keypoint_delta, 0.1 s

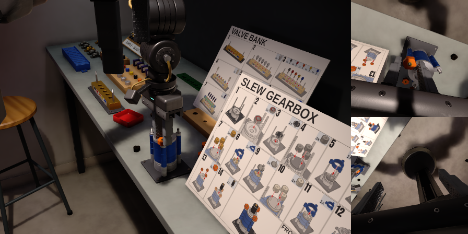R -56 123 424, 0 100 0, -16 0 -99, 110. L -37 448 772, 0 100 0, -53 0 85, 31. Camera 567, -1 46 89, 100 1 0

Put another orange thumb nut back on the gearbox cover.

R500500500 L500495500499499500503499502
